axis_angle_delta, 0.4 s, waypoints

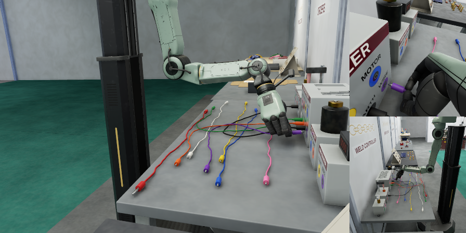R 566 -211 30, 44 6 -90, -15 -98 -14, 0, tips 22 45 129, 25 64 131, 8 53 80, -14 50 71. Base. Camera 410 -1217 364, -23 94 -25, 97 23 -5

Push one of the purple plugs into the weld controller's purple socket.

position: 0.8 0.0 -0.3; rotation: -0.24 0.01 0.97 2.0; gripper: 0.0; thumb: 0.0 0.4 -0.1; index: 0.1 -0.3 -0.2; middle: 0.0 0.0 0.0; ring: 0.0 0.0 0.0
